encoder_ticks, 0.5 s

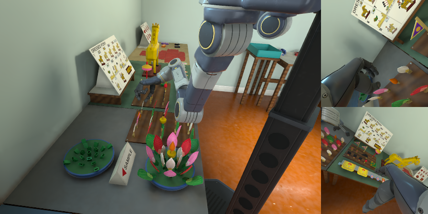R joints 0 105 98 110 -74 -103 -133, 362 -401 328, 0 0 -100, 91 42 0, 96, tips 15 -12 123, 21 106 124, 4 106 125, -13 107 122, -28 104 102. L joints -25 22 -16 77 -49 -99 60, 489 120 135, -3 42 -91, -81 -54 -23, 19, tips 15 -30 125, 24 -64 126, 6 -64 126, -10 -40 67, -21 -39 60. Torso joints 634. Base. Camera -132 666 604, 57 -63 -53, -72 -69 5
2046,3243,3167,3302,1203,879,538,96,15,-12,123,21,106,124,4,106,125,-13,107,122,-28,104,102,1764,2300,1870,2922,1493,921,2735,19,15,-30,125,24,-64,126,6,-64,126,-10,-40,67,-21,-39,60,634,0,0,2048

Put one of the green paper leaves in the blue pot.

2045,3242,3168,3302,1204,880,539,96,15,-12,123,21,106,124,4,106,125,-13,107,122,-28,104,102,1668,2292,1848,2874,1497,815,2842,19,15,-30,125,24,-63,126,6,-64,126,-11,-40,66,-21,-39,59,634,0,0,2048
